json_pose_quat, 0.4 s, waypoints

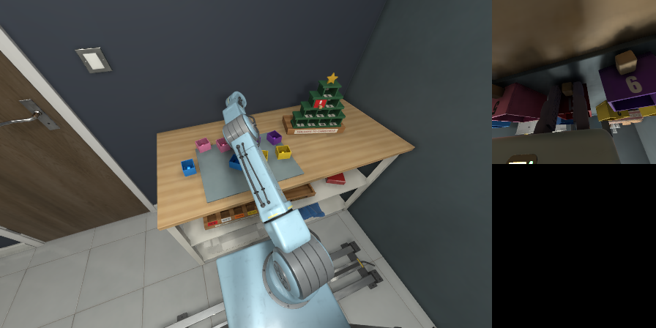R 694 -35 29, -34 3 -94, -7 -100 0, 21. Base. Camera 14 160 626, 63 -21 -75, -32 -95 0
{"arm": {"position": [0.694, -0.035, 0.029], "rotation": [0.008, -0.984, 0.035, 0.174], "gripper": 0.021}, "base": [0.000, 0.000, 0.000]}

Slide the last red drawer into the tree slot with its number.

{"arm": {"position": [0.694, -0.034, 0.025]}}
